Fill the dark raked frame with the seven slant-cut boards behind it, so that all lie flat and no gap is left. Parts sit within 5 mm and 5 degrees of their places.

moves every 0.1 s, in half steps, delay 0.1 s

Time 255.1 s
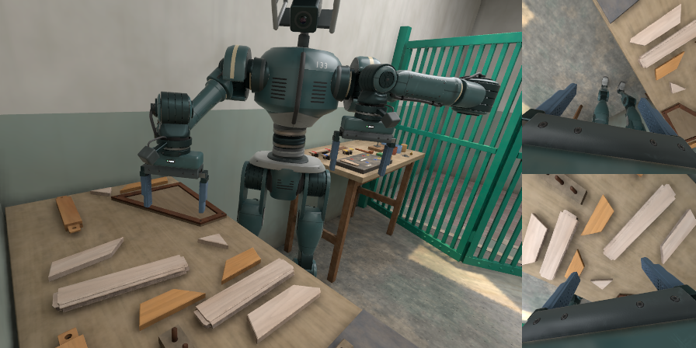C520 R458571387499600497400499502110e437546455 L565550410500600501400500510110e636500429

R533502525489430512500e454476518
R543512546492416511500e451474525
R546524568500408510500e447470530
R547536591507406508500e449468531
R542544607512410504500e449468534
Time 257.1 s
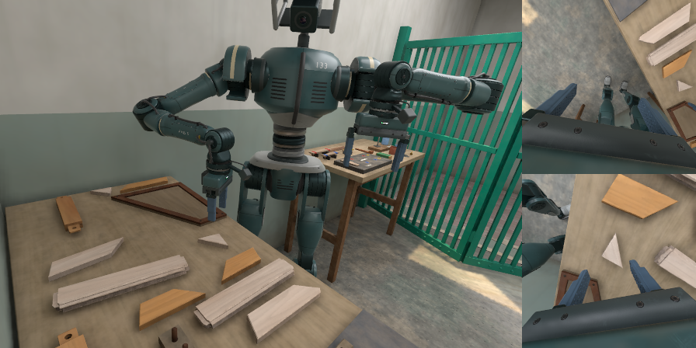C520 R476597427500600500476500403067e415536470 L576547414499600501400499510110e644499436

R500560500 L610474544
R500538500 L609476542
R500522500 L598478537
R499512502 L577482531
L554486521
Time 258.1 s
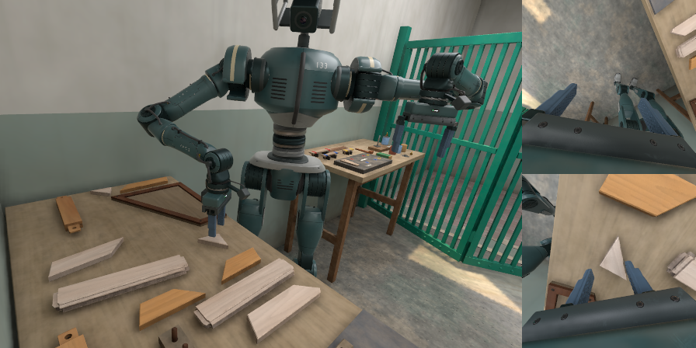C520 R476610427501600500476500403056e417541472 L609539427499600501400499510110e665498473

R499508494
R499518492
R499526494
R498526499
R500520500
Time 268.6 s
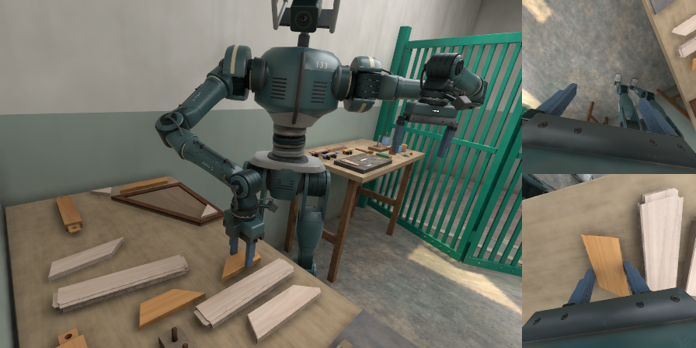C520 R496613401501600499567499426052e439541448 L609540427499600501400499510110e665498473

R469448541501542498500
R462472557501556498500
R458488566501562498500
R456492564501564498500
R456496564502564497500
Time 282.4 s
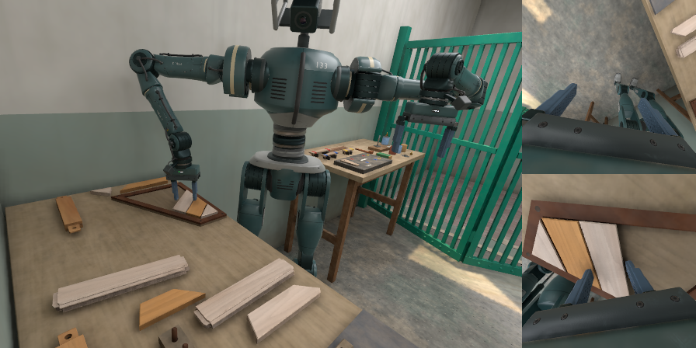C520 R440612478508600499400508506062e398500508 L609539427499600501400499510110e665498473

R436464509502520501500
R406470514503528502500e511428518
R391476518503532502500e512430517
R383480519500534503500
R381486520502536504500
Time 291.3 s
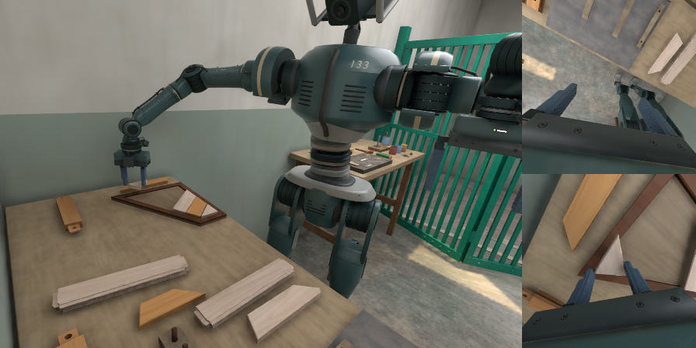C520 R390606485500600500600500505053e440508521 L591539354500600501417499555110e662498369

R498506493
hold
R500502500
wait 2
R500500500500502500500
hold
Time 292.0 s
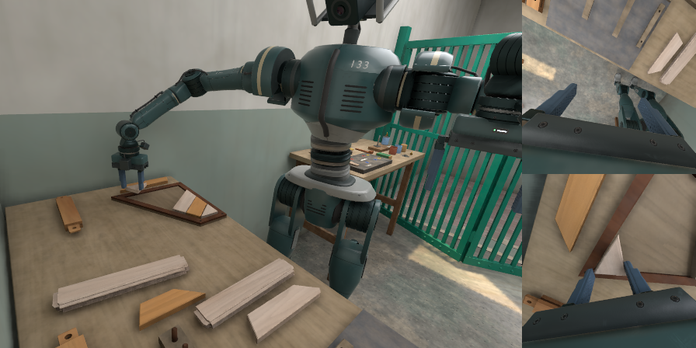C520 R390607482500600500600500496053e440511519 L591539354500600501417499555110e662498369

hold
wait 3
R498500499
hold
hold
hold
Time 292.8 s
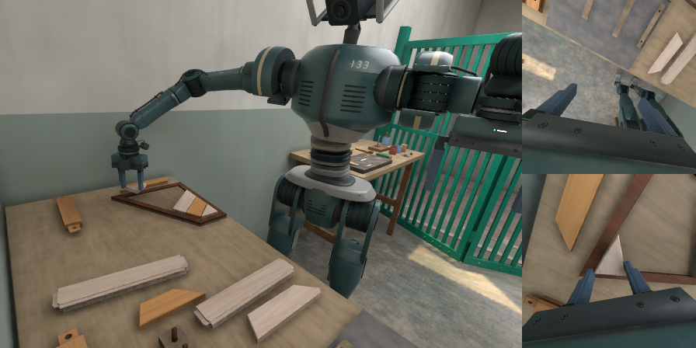C520 R389607482500600500600500495053e440511519 L591539354500600501417499555110e662498369

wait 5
R500510493
R501520488497500500500
R500526490
R498526499
R500522500
R500516500
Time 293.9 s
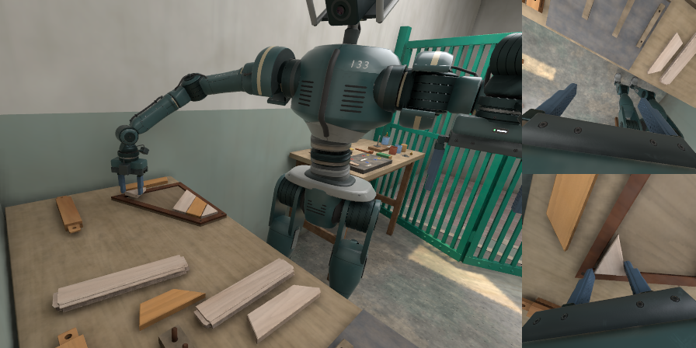C520 R389612480500600499600500495053e440515518 L591539354500600501417499555110e662498369

R496510499
R491506498
R491502498
R494502498500500500510
R496502499500500500508
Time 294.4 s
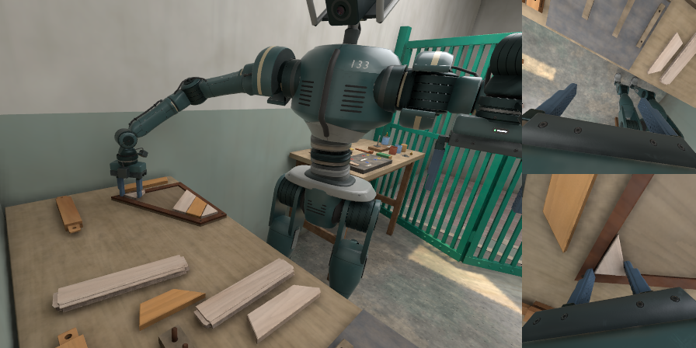C520 R388614480500600499600500495053e440518516 L591539354500600501417499555110e662498369

R499500502
hold
hold
hold
R500486500500500500492
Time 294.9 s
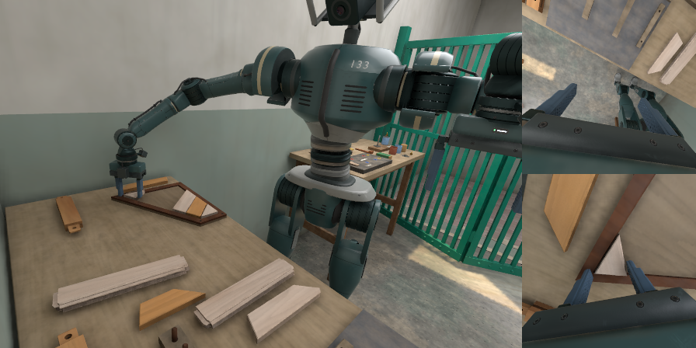C520 R388615480500600499600500495061e440519516 L591539354500600501417499555110e662498369

R501470506500504500500
R501458528500518500500
R500456556500534500500
R499456580500548500500
R501464594500556500500
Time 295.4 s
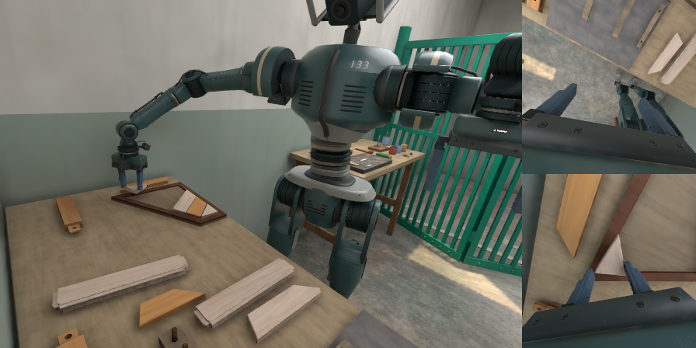C520 R388607486500600499598500483054e440510520 L591539354500600501417499555110e662498369

R501484601500562500500
R502504597500560500500
R501518584500552500500
R500520566502540501500
R500520543502524501500
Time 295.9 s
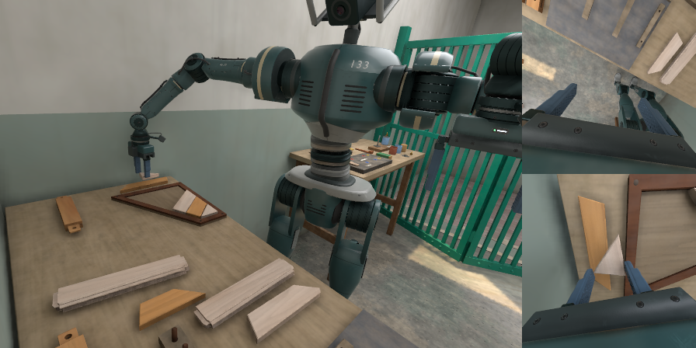C520 R389605510500600499577499437054e442498524 L591539354500600501417499555110e662498369

R500518523500512500500
R501514508
R500508503500502500500
hold
hold
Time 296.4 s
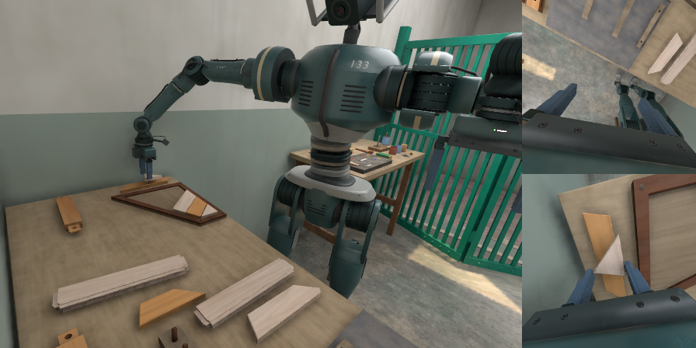C520 R389609516499600499569500427054e442500524 L591539354500600501417499555110e662498369

hold
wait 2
R501494488500494500492
R501486476500484500500
R500476457500474500500
R500470440501464498500
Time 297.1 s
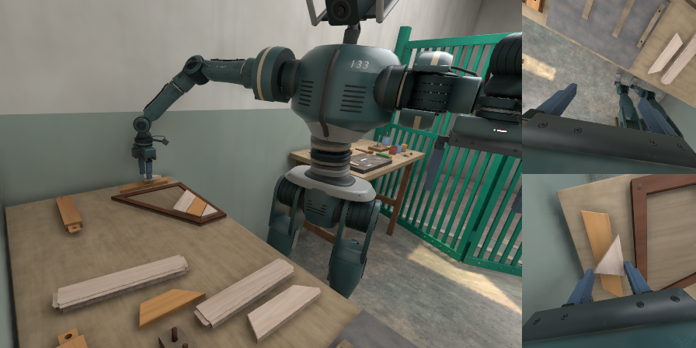C520 R389608514499600499572500431053e442499524 L591539354500600501417499555110e662498369

R503476424501454498504
R503488417501448498500
R504502412498446499500
R501512413498448499500
R501516426500456500500
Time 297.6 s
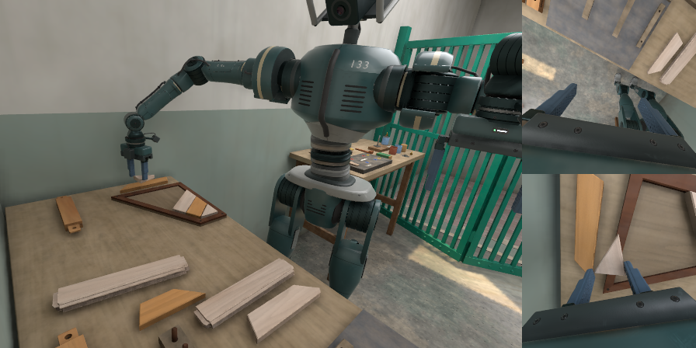C520 R389603495500600500594500466053e441501523 L591539354500600501417499555110e662498369

R502514441500464500500
R502510461500476500500
R501508476500484500500
R498508489
R501506496
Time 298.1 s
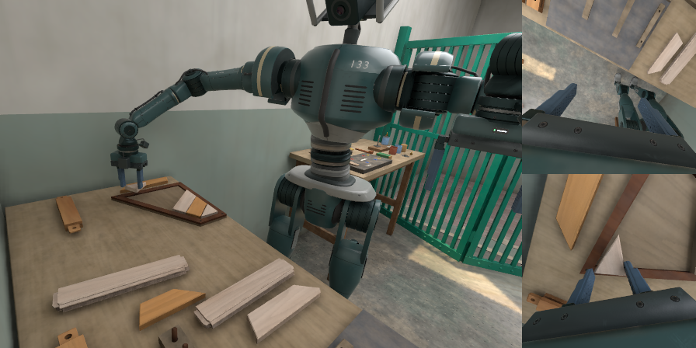C520 R389606481500600500600500495053e440511519 L591539354500600501417499555110e662498369

hold
hold
R499500502
hold
hold
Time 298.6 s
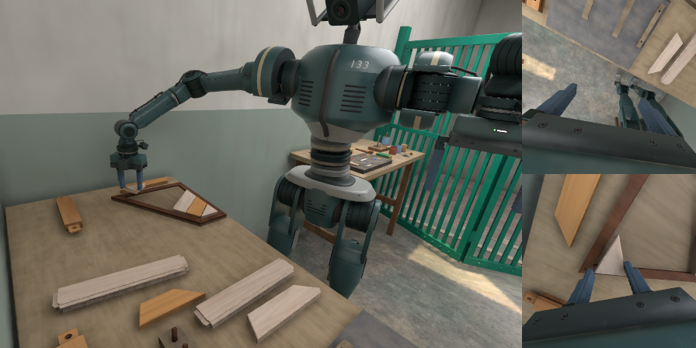C520 R389607480500600500600500495053e440512519 L591539354500600501417499555110e662498369

hold
R500510500
R500520500
R500528500
R499528502
R502522501
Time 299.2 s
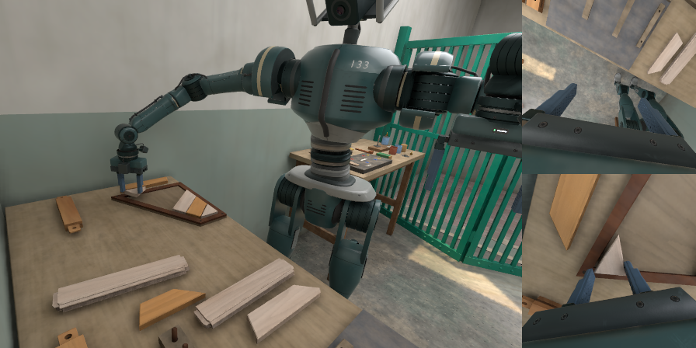C520 R389611480500600500600500495053e440515518 L591539354500600501417499555110e662498369

R500516500
R496510499
R491504498
R491502498
R494500498500500500510
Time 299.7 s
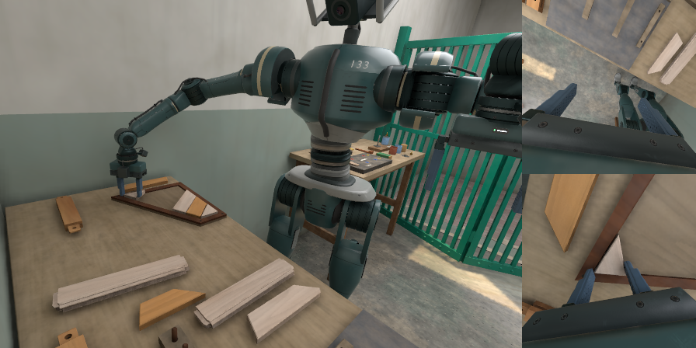C520 R388614480500600500600500495053e440519516 L591539354500600501417499555110e662498369

R497500500500500500508
hold
hold
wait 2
R500486500
R501470506500504500500
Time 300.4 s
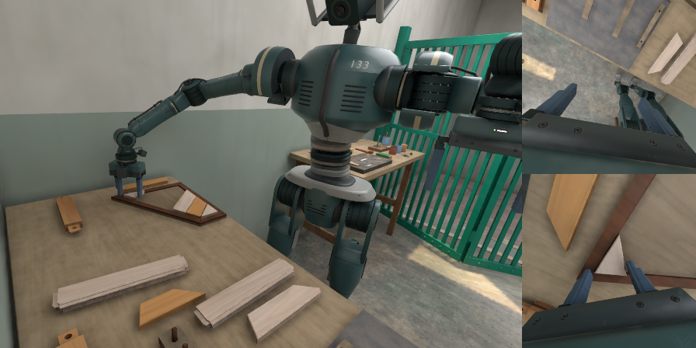C520 R387614480500600500600500495061e440519516 L591539354500600501417499555110e662498369

R500458530502518501500
R500456556500534500500
R501460578500548500500
R503468592499558502492
R503486598499560502500
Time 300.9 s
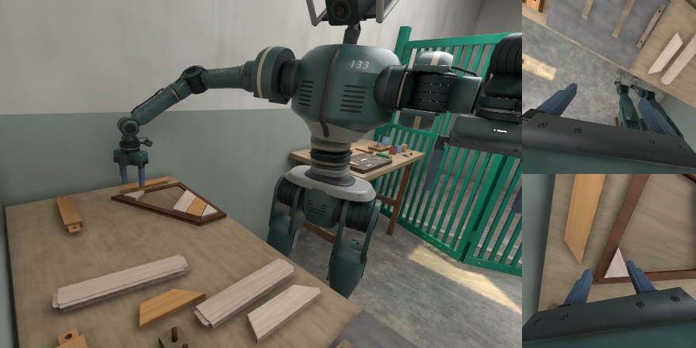C520 R388605491500600500596500474061e441506522 L591539354500600501417499555110e662498369

R502504600499560502500
R501518584498550499500
R500522566500540500500
R501522541500526500500
R501518521500514500500
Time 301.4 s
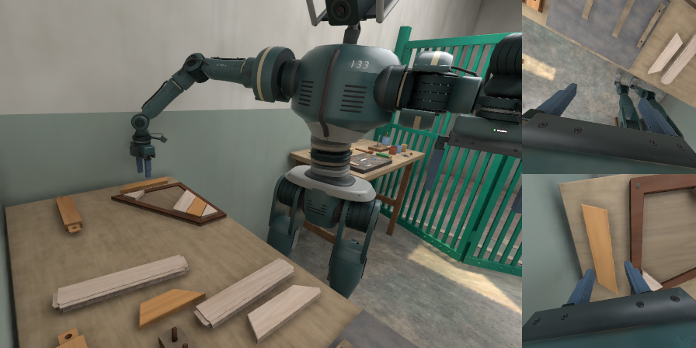C520 R389606513499600499573500432053e442498523 L591539354500600501417499555110e662498369

R501512508
R500508503
R500504500
hold
hold
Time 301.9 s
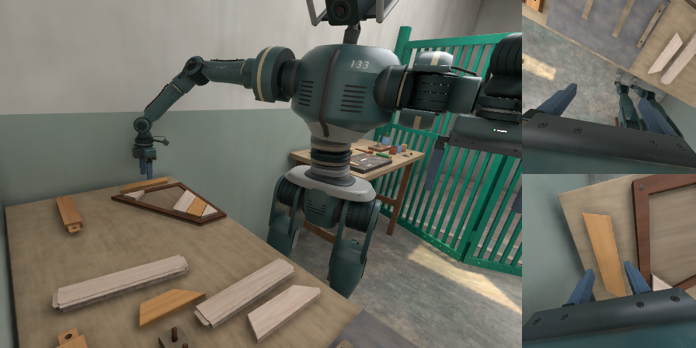C520 R389609516499600499569500427053e442500523 L591539354500600501417499555110e662498369

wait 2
R498510499
R498522499498500499500
R498530499
R500530500
R500524500
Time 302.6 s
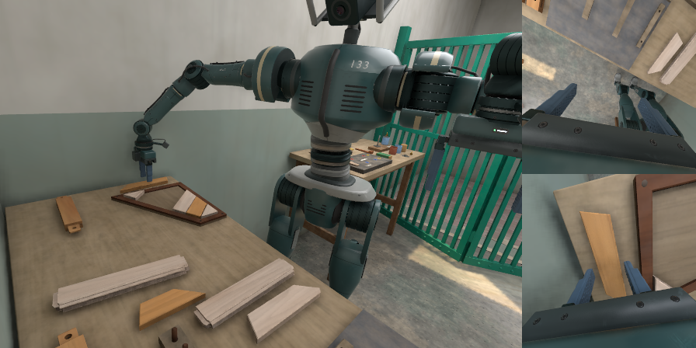C520 R388613516500600498569499428053e442505523 L591539354500600501417499555110e662498369

R500518500500500500484
R500510500
hold
hold
R500488500
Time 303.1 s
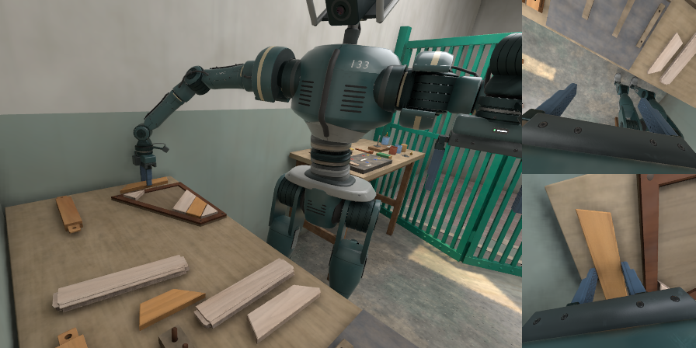C520 R388616516500600498569499428044e442509523 L591539354500600501417499555110e662498369

R500470500500498500492
R504446498500486500500
R510438493500472500500
R514448488500454497500
R519470485500442497500
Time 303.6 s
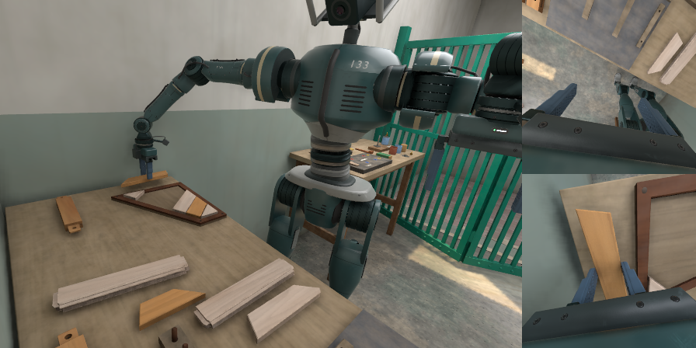C520 R390607515500600498576499435043e442498523 L591539354500600501417499555110e662498369

R521486483500436497500
R522492484500436497500
R522496484498434496500
R521496483498434496500
R521498483498436496500
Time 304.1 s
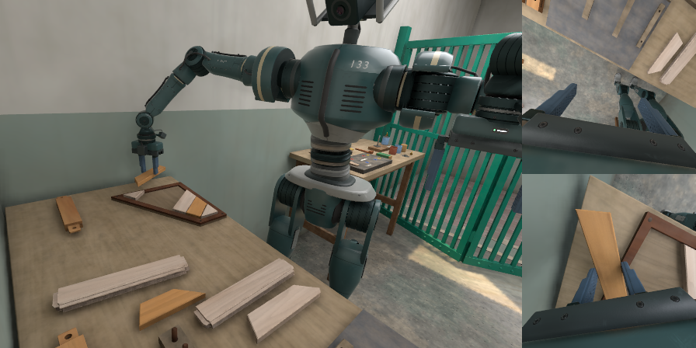C520 R395603511503600499599497486043e442492524 L591539354500600501417499555110e662498369

R522498484498436499500
R522498484497434498500
R522498484497434498500
R522498484497434498500
R522500484498434499500
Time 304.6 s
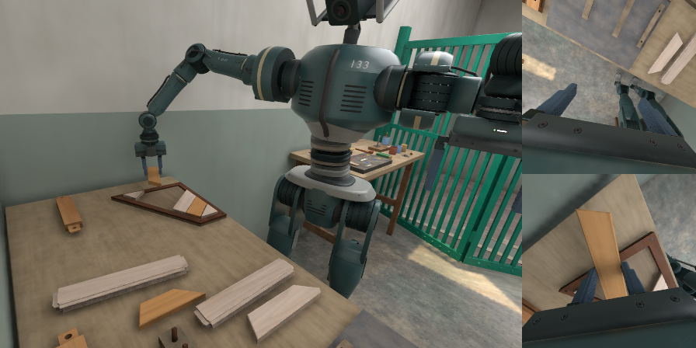C520 R400602507505600499590496543043e443489524 L591539354500600501417499555110e662498369

R521500483497436498500
R521500483497436498500
R522500484497434498500
R522500484497434498500
R522500484497434498500
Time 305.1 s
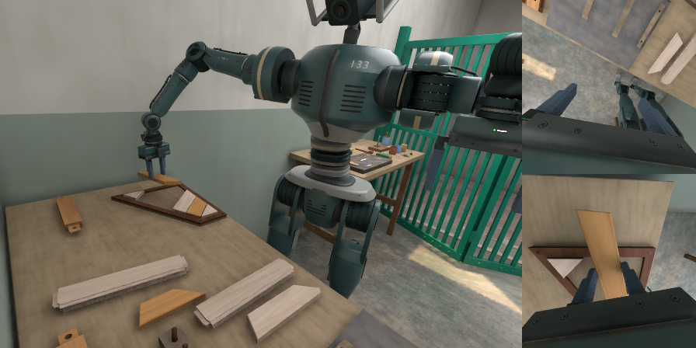C520 R406602502506600500550497587043e443488524 L591539354500600501417499555110e662498369

R519500485497436498500
R521500483497436498500
R521500483497436498500
R522500484497436498500
R522502484495434496500
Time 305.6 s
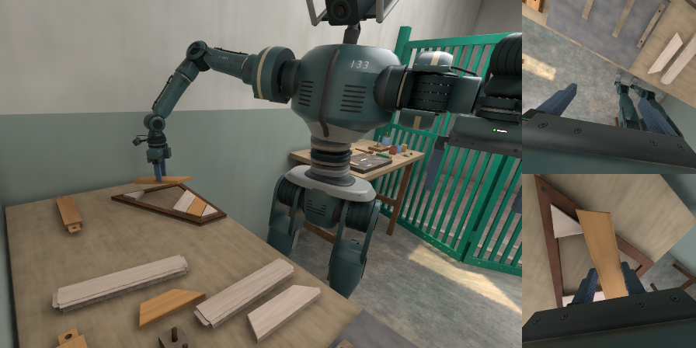C520 R411602498507600501493499600043e443487525 L591539354500600501417499555110e662498369

R521502483495434496500
R521504483494436498500
R521504483494436498500
R522504484494434498500
R522504484494434498500
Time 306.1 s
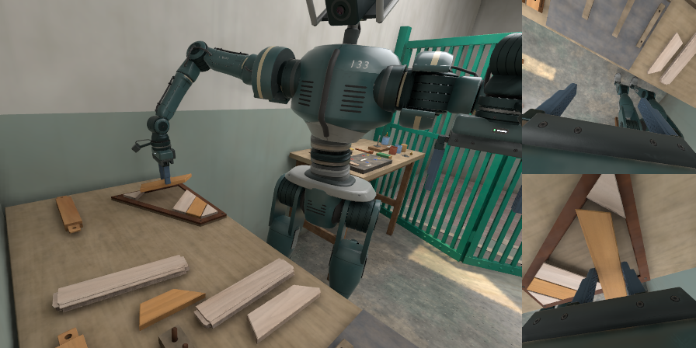C520 R417603494508600501439504579043e443488525 L591539354500600501417499555110e662498369

R522506484494436498500
R522508484494434498500
R521508483494436498500
R517506485496446499500
R514504488496458499500
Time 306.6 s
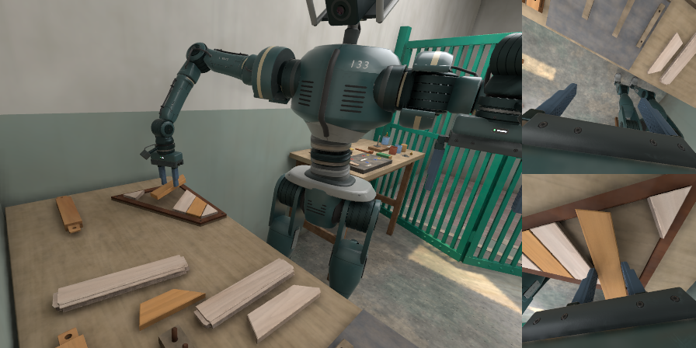C520 R423605490509600501405508530043e443489525 L591539354500600501417499555110e662498369

R510504493498470499500
R508504496498482499500
R501504498498490499500
R500504500
hold
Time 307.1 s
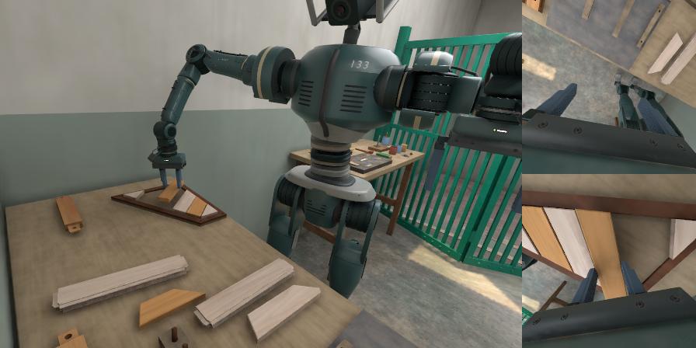C520 R425606488509600501401509505043e443490525 L591539354500600501417499555110e662498369

hold
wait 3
R502508501498500499500
R503518502496500499500
R503526502
R502526501
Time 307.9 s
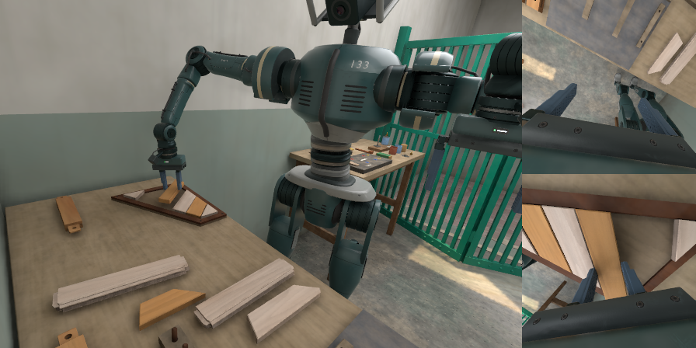C520 R425608488510600499401510505043e443492525 L591539354500600501417499555110e662498369

R500522500
R501516498
R508508496
R514504491
R516502489
